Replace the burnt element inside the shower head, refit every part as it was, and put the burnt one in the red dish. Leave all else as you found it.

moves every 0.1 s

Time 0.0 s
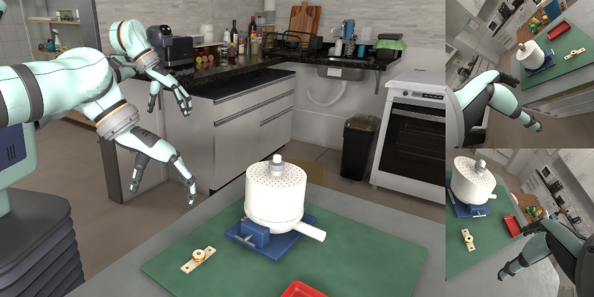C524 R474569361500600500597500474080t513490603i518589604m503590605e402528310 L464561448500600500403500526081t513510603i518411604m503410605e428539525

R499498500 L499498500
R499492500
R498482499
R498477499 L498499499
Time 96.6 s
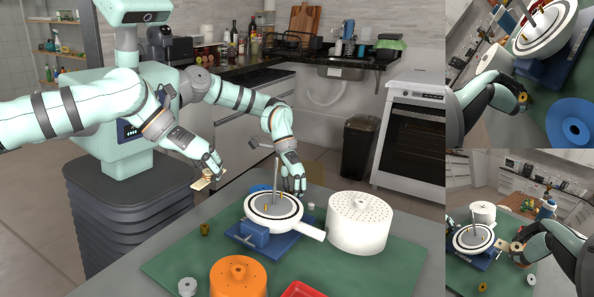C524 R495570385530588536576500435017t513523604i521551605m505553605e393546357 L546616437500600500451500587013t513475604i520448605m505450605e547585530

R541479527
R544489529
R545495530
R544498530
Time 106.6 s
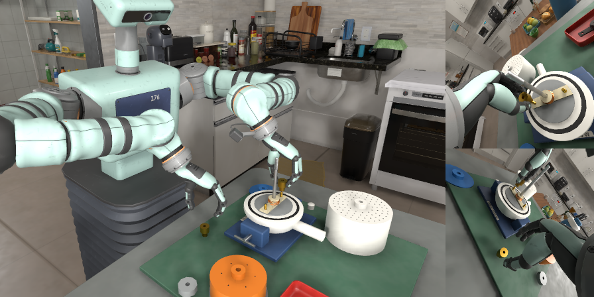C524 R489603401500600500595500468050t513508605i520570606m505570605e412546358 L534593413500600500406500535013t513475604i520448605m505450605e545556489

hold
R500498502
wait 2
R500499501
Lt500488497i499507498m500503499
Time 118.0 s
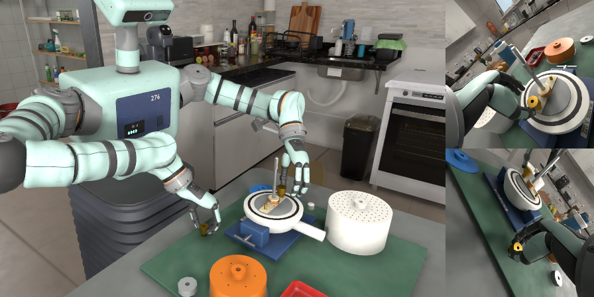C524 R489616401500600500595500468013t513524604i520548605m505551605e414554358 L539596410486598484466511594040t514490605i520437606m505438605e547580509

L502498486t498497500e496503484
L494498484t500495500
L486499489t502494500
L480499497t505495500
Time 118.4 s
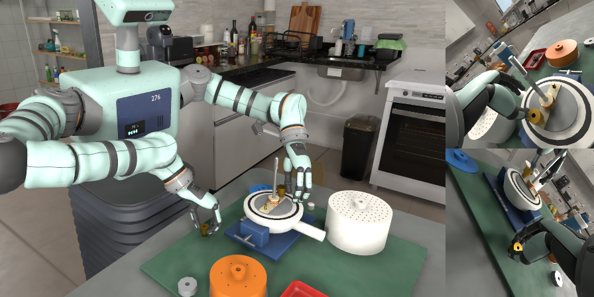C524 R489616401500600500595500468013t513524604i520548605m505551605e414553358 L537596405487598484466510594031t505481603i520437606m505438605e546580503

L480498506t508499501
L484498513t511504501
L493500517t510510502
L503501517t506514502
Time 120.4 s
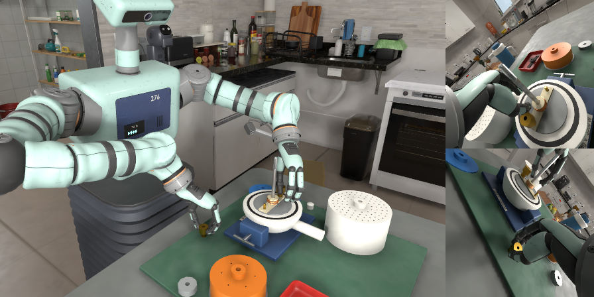C524 R489616401500600500595500468013t513524604i520548605m505551605e414553358 L533596406487598484466511594028t514478604i520437606m505438605e546580503

L493499517t502507501
L502499517t499508501
L507499513t498506500
L507499507t497504500
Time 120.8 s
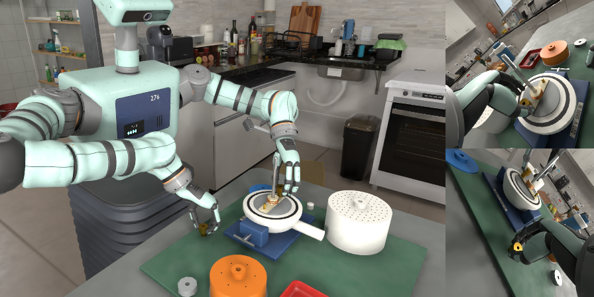C524 R489615401500600500595500468013t513524604i520548605m505551605e414554358 L534596412487598484466511593036t515486605i520437606m505438605e547580509

L502499503t497502500
Lt498500500
Lt499498500
R499496501 L499496501t500501500i500497500m500496500
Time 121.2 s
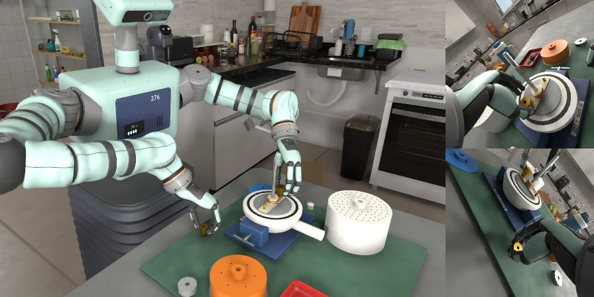C524 R489615401500600500595500468013t513524604i520548605m505551605e414554358 L534596412487598484466511593036t512486605i520437606m505438605e547580510

R499484501 L501485504t500506500i500491500m500491500
R500471501 L502473509
R503458501 L498471522502502498500t500505500
R509451501 L494477537505505496500m500498500
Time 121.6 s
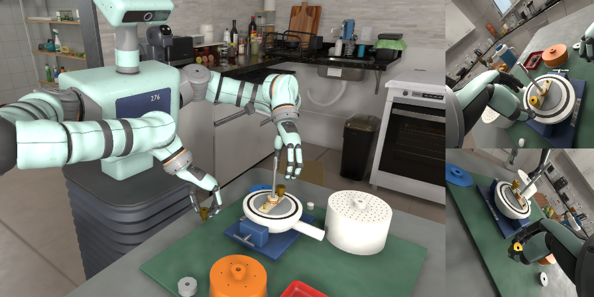C524 R490601401500600500595500468013t513524604i520548605m505551605e413546358 L534586419489598486468510594051t512492605i520429606m505429605e549574513

R522456502500496500500 L490485547506507494500e505485531
R536466502500493500500 L488494551507508494500
R546480502500492500500 L488506550508508494500
R551491501499491500500 L489517545508508494500
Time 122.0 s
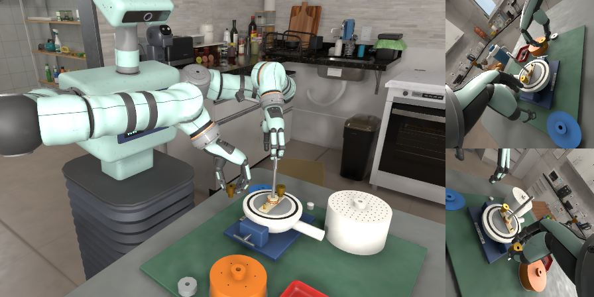C524 R507589401499600501598501478013t513524604i520548605m505551605e422540362 L530587441498600497480503598052t512493605i520428606m505429605e551567529

R549497501499491499500 L491532533505505496500
R542499501500493499500 L494541520502502499500
R524506500500496499500 L496537510e492528513
R508511500 L497527503
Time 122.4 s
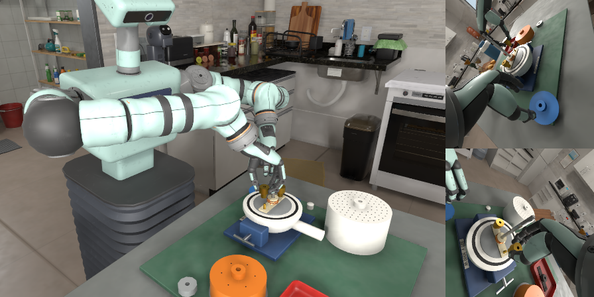C524 R522591401499600500599501487013t513524604i520548605m505551605e434542366 L528603449500600500483500599052t512493605i520428606m505429605e548575539

R500508499 L497514500
hold
hold
hold
hold
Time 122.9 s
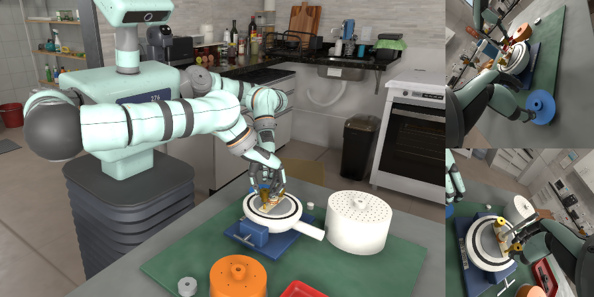C524 R522592401500600500599500487013t513524604i520548605m505551605e435544366 L528605449500600500483500599052t512493605i520428606m505429605e547578540

hold
L499499499
R498499500
Rt502512497m500493497
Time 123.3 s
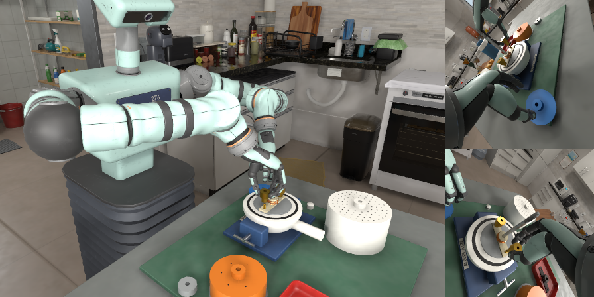C524 R522593401500600500599500487013t513524604i520548605m505551605e435544366 L528605448500600500483500599052t512493605i520428606m505429605e547578540

R499499500 L499498500
hold
hold
R499500501
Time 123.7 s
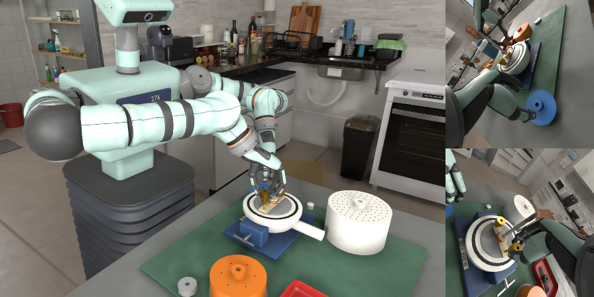C524 R523593401500600500599500487013t513524604i520548605m505551605e435544366 L528605448500600500483500599052t512493605i520428606m505429605e547578540

R499502502
R499504502
R498505501
R498503500
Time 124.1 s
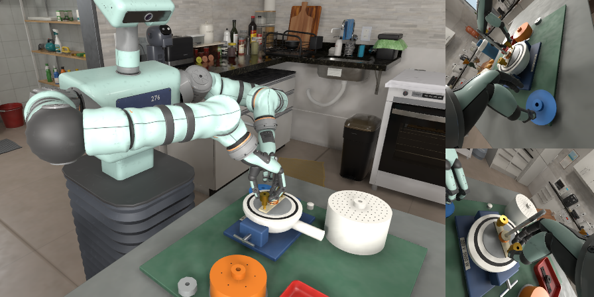C524 R523595402500600500599500487013t513524604i520548605m505551605e435545366 L528605448500600500483500599052t512493605i520428606m505429605e547578540

hold
hold
hold
hold
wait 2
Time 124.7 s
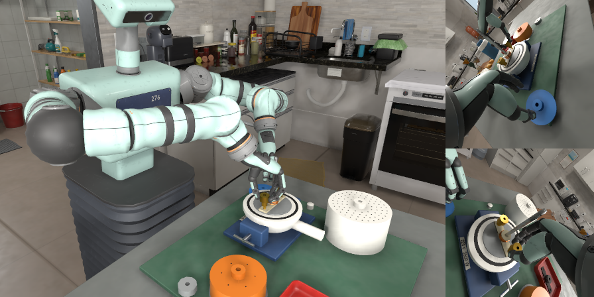C524 R523595401500600500599500487013t513524604i520548605m505551605e435545366 L528605448500600500483500599052t512493605i520428606m505429605e547578540

R498498501t500513496
hold
hold
R498500500
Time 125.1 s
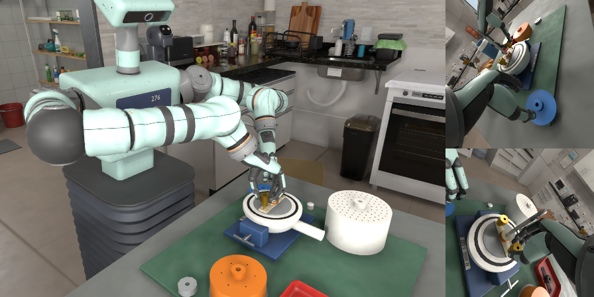C524 R523595402500600500599500487013t513524604i520549605m505551605e435545366 L528605448500600500483500599052t512493605i520428606m505429605e547578540

R498502500500503500500e502507500
R499502500500516500500
R499501500500530500500
R499499501500537500500
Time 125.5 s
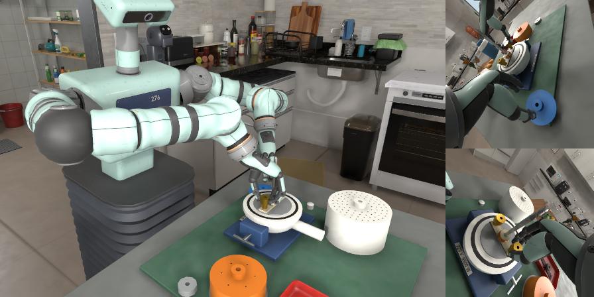C524 R523597401500600500593500464013t513525604i520549606m505552605e439545368 L528605448500600500483500599052t512493605i520428606m505429605e547578540

R498498501500538500500
R498498500500538500500
R498498500499535500500
R498498501499522500500
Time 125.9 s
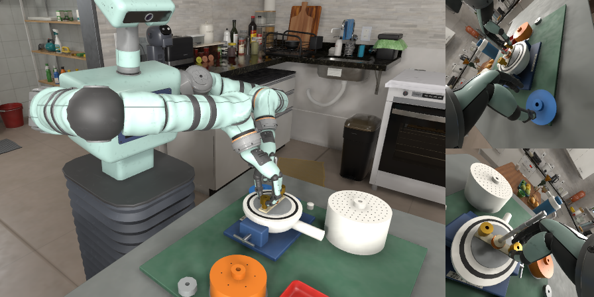C524 R523597401500600500559500420013t512525604i520549606m505552605e448539377 L528605448500600500483500599052t512493605i520428606m505429605e547578540

hold
Rt502511497
hold
Rt501508498i499495498m500494497
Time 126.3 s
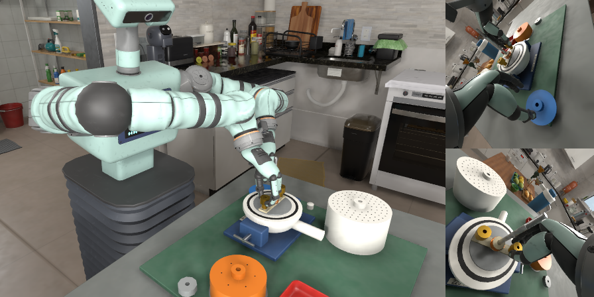C524 R523597401500600500554500416013t512525604i520549606m505552605e450539378 L528605448500600500483500599052t512493605i520428606m505429605e547578540

R498498501500501500500t500503499i500498499m500498499
Rt500499500i500501500m500501500
Rt500499500i500501500m500501500
R498498500501499499500t500498500i499502500m500501500
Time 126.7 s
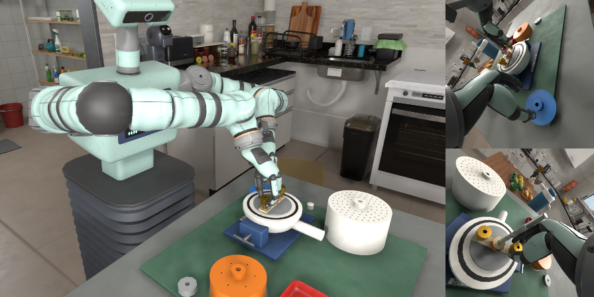C524 R523597401500600500553500415016t512524604i521551606m505555605e450538378 L528605448500600500483500599052t512493605i520428606m505429605e547578540

R498498498504499496500t500497500m500502500
R498499496508500493500t500494500i500507500m500505500
R497499495510500491500t500492501i500511500m500508500
R498499495510500492500t500495501m500506500
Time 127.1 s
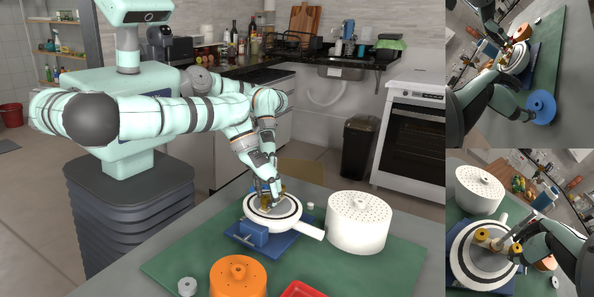C524 R523597401508599508554503416024t512520604i520555606m505558605e445543373 L528605448500600500483500599052t512493605i520428606m505429605e547578540

R506500495506500495500t500498500
R514499495502500498500
R514499493t501500500
R510499489t501504500
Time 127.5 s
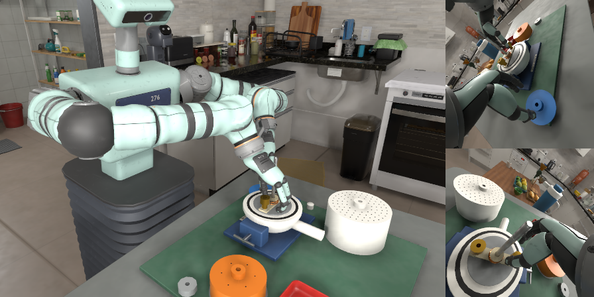C524 R528597398513598516554506416038t513512605i520563606m505563605e445546372 L528605448500600500483500599052t512493605i520428606m505429605e547578540

R502499485
R493498483t499506499
R485498488t496505499
R481499496t494501499
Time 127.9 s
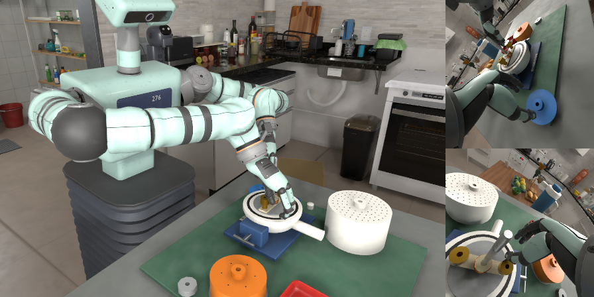C524 R527597392514598516554506416030t516520604i520563606m505563605e441546370 L528605448500600500483500599052t512493605i520428606m505429605e547578540

R483499507t494498500
R489499514t496496500
R498499515t500496501
R506499514
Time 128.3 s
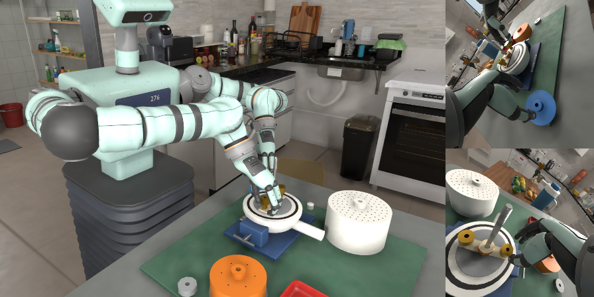C524 R522597396514598516554506416032t509518604i520563606m505563605e440545369 L528605448500600500483500599052t512493605i520428606m505429605e547578540

R511498509t503497501
R513498503t505500501
R512498495t505502500
R509499488t504505500
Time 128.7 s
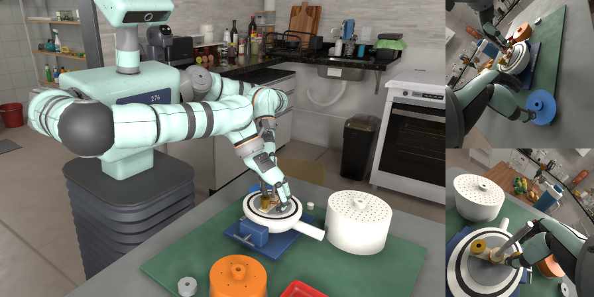C524 R528597398513598516554506416039t513511605i520563606m505563605e445545372 L528605448500600500483500599052t512493605i520428606m505429605e547578540

R502499485t501506499
R493498484t499506499
R485499489t496505499
R481499497
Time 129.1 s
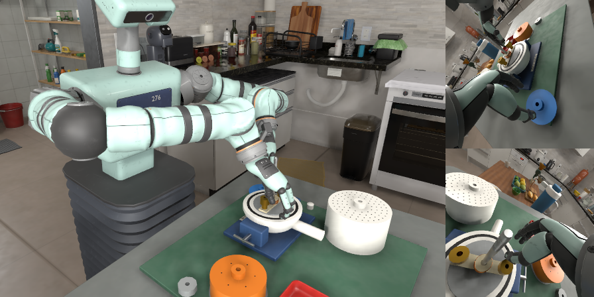C524 R527597392514598516554506416030t517520604i520563606m505563605e441545370 L528605448500600500483500599052t512493605i520428606m505429605e547578540

R483499506t494498500
R489499513t496495501
R498498516t498494501
R505498515t500493501
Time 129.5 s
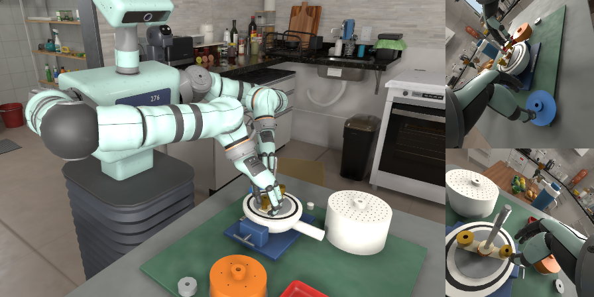C524 R522597396514598516554506416031t508519604i520563606m505563605e440544369 L528605448500600500483500599052t512493605i520428606m505429605e547578540

R510499510t503494501
R513499504t505498501e511507507
R513499496t506501500
R510499488t505504500
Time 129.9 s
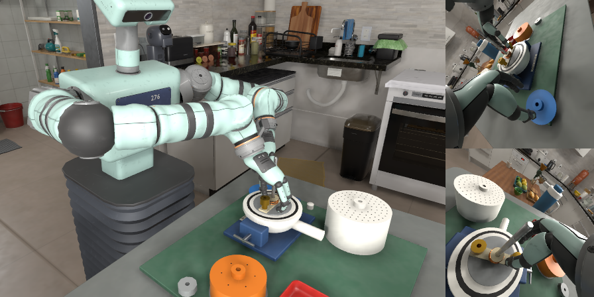C524 R528597398513598516554506416039t513511605i520563606m505563605e445546372 L528605448500600500483500599052t512493605i520428606m505429605e547578540

R501499485t502505500
R492498484t499506500
R485499489t497505499
R481499497t494502499
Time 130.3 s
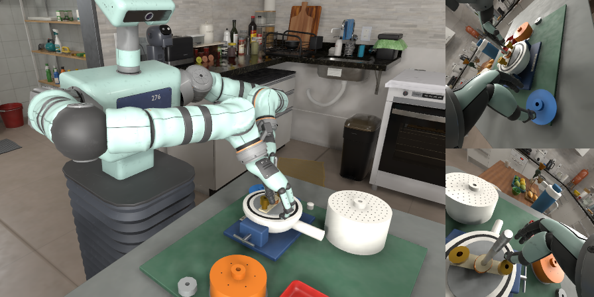C524 R527597392514598516554506416031t518519604i520563606m505563605e441546370 L528605448500600500483500599052t512493605i520428606m505429605e547578540

R483499506t494498500
R489499514t495495501
R497499516t498493501
R503499515
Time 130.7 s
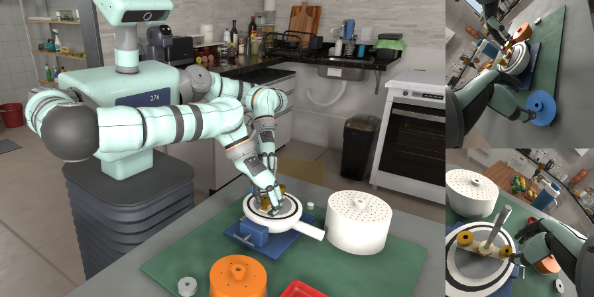C524 R522597396514598516554506416031t509519604i520563606m505563605e440545369 L528605448500600500483500599052t512493605i520428606m505429605e547578540

R504498510t503495501
R502498503t504498500
Rt504500500
hold
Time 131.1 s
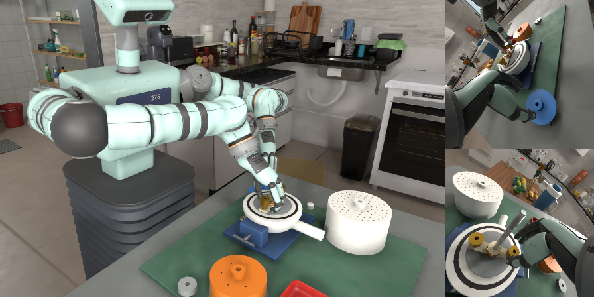C524 R524597399513598516554506416037t512513605i520563606m505563605e442545370 L528605448500600500483500599052t512493605i520428606m505429605e547578540

R499498500
R505499502t501502500
R511500502t501503500
R512499496
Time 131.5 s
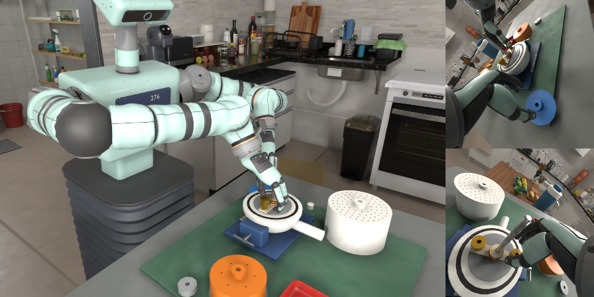C524 R526597399514598516554506416037t513513605i520563606m505563605e444545372 L528605448500600500483500599052t512493605i520428606m505429605e547578540

R509499489t500504500
R501499484
R492498484
R485498490t497502499
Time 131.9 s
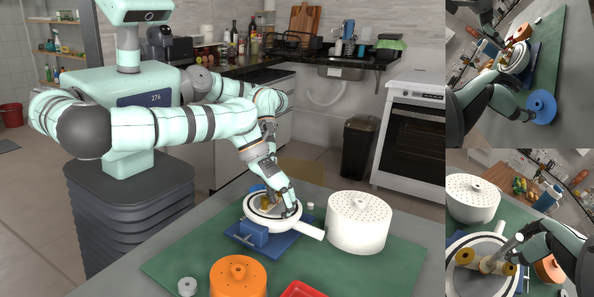C524 R528597393514598516554506416032t516518605i520563606m505563605e443546371 L529605448500600500483500599052t512493605i520428606m505429605e547578540

R481499497t496500500
R483500507t495497500
R489499514t496495500
R498498516t498495500
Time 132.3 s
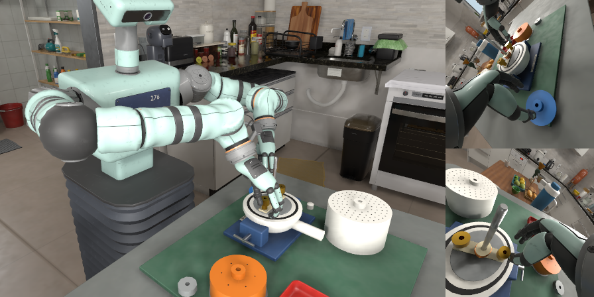C524 R522597395514598516554506416031t510520604i520563606m505563605e439545369 L528605448500600500483500599052t512493605i520428606m505429605e547578540

R505499515t501495501e510503506
R511499509t502497501e512506507
R514498503t504499501
R512498495t503501500
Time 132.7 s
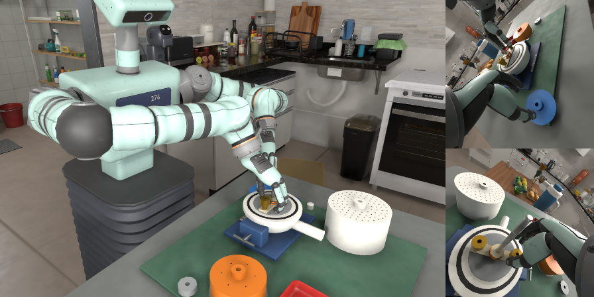C524 R526597399513598516554506416038t511512605i520563606m505563605e444546372 L528605448500600500483500599052t512493605i520428606m505429605e547578540

R509499489t502503500
R501499485t501504499
R492498483
R485498488t497505499
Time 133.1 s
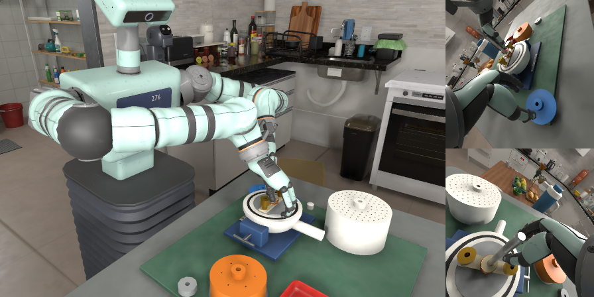C524 R529597395514598516554506416037t518513605i520563606m505563605e443546371 L528605448500600500483500599052t512493605i520428606m505429605e547578540

R480499496t492503500
R482500506t491498500
R487500514t493494501
R496499516t496494501
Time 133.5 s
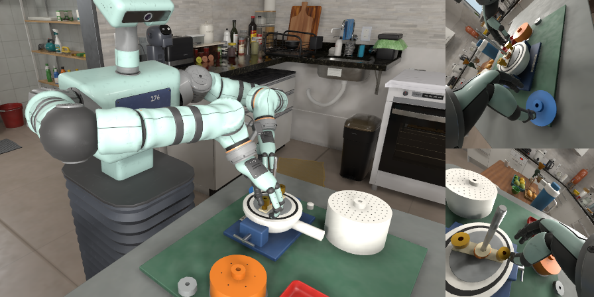C524 R522597395514598516554506416030t510520604i520563606m505563605e439545369 L528605448500600500483500599052t512493605i520428606m505429605e547578540

R504499515t499494501
R505499509t501497501
Rt503498500
Rt503500500
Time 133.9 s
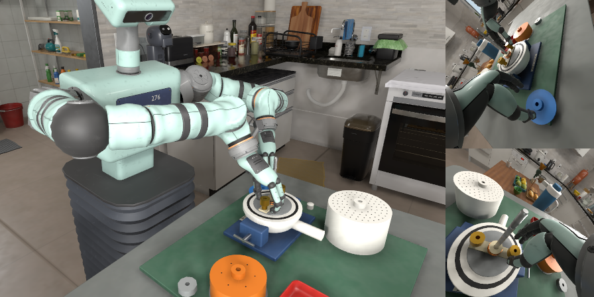C524 R524597399513598516554506416036t510514605i520563606m505563605e442545370 L528605448500600500483500599052t512493605i520428606m505429605e547578540

Rt503501500
hold
Rt502502500
R498491499t501496500i500506500m500506500
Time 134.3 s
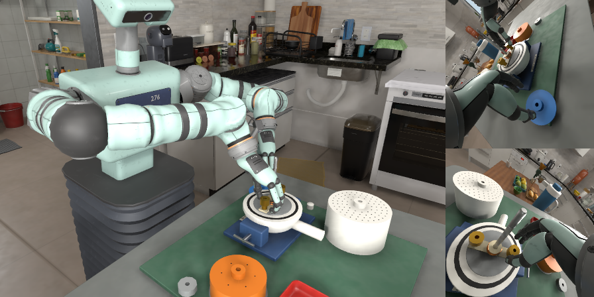C524 R523597399514598516554506416036t512514605i520563606m505563605e442545370 L528605448500600500483500599052t512493605i520428606m505429605e547578540

R496478496t501491500i500509500m500509500
R491472487499498501500t501491500
R486474475497495502500t500496500
R482482463495492503500
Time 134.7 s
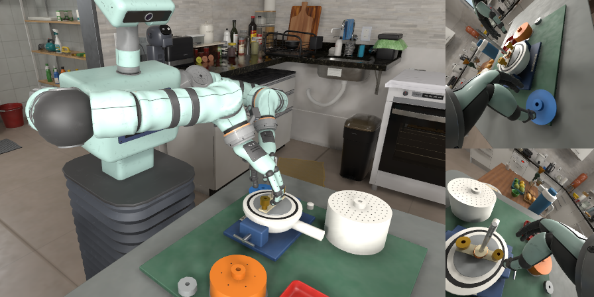C524 R520587393512598514557505418053t514506605i520571606m505571605e436539368 L528605448500600500483500599052t512493605i520428606m505429605e547578540

R479490456494490503500e468500484
R478494452494489504500t499501500e467503485
R479496451493489505500e469502488
R481501456493490504500
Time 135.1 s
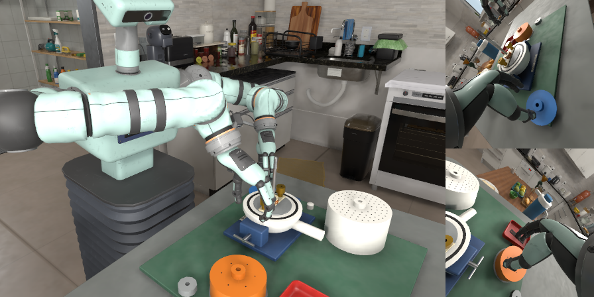C524 R511584372504600506570501428052t513507605i520572606m505572605e421538362 L528605448500600500483500599052t512493605i520428606m505429605e547578540

R483512465494491503500
R488518476496494502500
R494523488
R498518496
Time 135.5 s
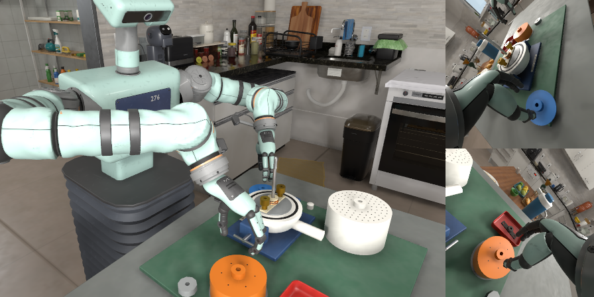C524 R506592360500600500576500435052t513507605i520572606m505572605e415543359 L528605448500600500483500599052t512493605i520428606m505429605e547578540

R499507500
R499500501
hold
R499498501500499500500
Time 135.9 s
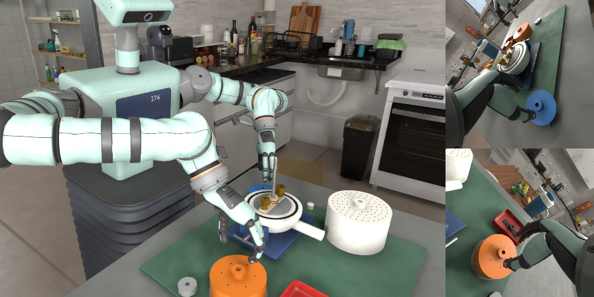C524 R506595360500600500576500435052t513507605i520572606m505572605e415544359 L528605448500600500483500599052t512493605i520428606m505429605e547578540

hold
hold
R499508500t500504500i500496500m500495500
R499518500
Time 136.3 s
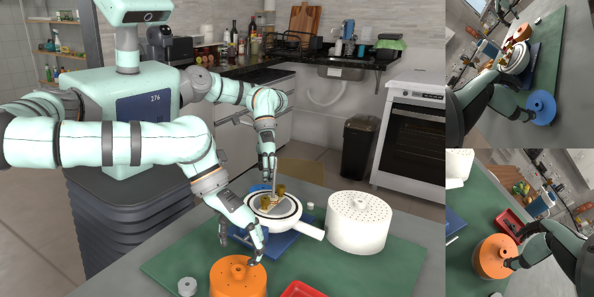C524 R506598360500600500576500435048t513509605i520570606m505569605e415544359 L528605448500600500483500599052t512493605i520428606m505429605e547578540

R499521500m500495500
R499521500t500504500i500495500m500495500
R499517500t500504500i500495500m500495500
R499511500t500504500i500494500m500495500
